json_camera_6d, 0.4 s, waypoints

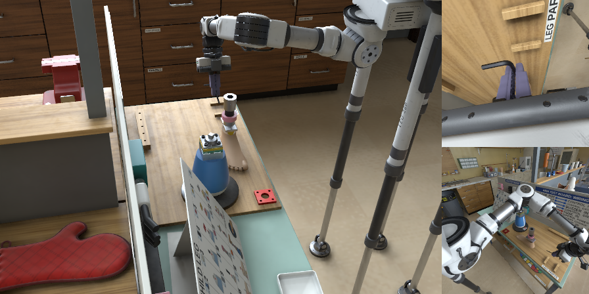R -18 -191 1806, 7 97 22, 96 -12 25, 4. Base. Camera 1865, 3 -79 -62
{"arm": {"position": [-0.018, -0.191, 1.806], "rotation": [-0.270, -0.197, 0.942, 0.961, -0.122, 0.250], "gripper": 0.004}, "base": [0.000, 0.000, 0.000]}

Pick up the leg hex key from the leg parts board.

{"arm": {"position": [-0.117, -0.207, 1.745], "rotation": [-0.359, -0.649, 0.671, 0.926, -0.156, 0.344], "gripper": 0.000}, "base": [0.000, 0.000, 0.000]}
